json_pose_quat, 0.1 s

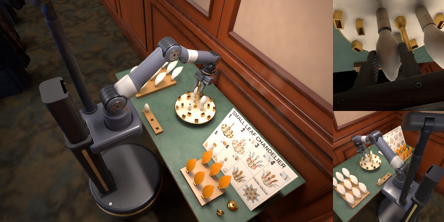R 574 -20 132, -46 -13 -88, 27 -96 -1, 33. Base. Camera -55 -752 1096, 31 55 -78, 88 -48 1
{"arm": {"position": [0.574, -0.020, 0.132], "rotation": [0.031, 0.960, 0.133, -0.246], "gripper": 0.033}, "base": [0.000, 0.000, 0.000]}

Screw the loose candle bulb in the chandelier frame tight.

{"arm": {"position": [0.573, -0.022, 0.131], "rotation": [-0.012, 0.967, -0.062, -0.246], "gripper": 0.020}}
